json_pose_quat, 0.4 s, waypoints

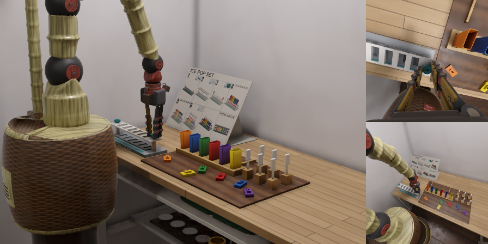R 403 115 95, 0 1 -100, 49 -87 -1, 25. Base. Camera -406 -1923 767, 40 87 -28, 91 -42 0
{"arm": {"position": [0.403, 0.115, 0.095], "rotation": [0.003, -0.967, -0.255, 0.001], "gripper": 0.025}, "base": [0.000, 0.000, 0.000]}

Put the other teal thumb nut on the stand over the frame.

{"arm": {"rotation": [0.003, -0.967, -0.256, 0.001], "gripper": 0.040}}
